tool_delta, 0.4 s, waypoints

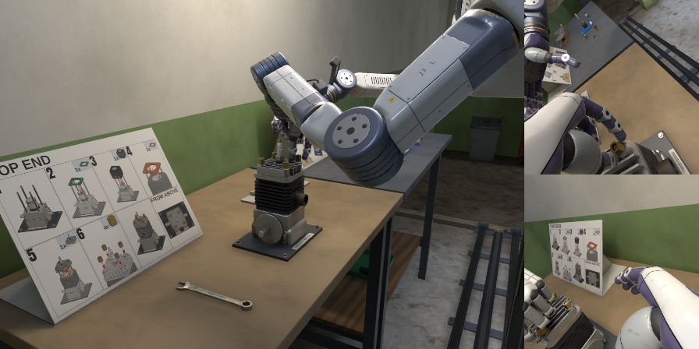R 101 217 1153, -15 57 -81, -98 0 19, 96, tips 15 -20 119, 21 114 120, 4 115 121, -13 115 118, -28 112 97. L 86 256 996, 0 100 0, -51 0 -86, 0, tips 4 -36 124, 27 -56 125, 7 -45 69, -10 -41 62, -22 -41 56. Base. Camera 469, 0 29 96, 100 0 0

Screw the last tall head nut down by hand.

R500500501t500500500i500500499m500500500l500500500 L500500499500500500506t513503499i489497500m500500499r500500499l501500499 B500500500
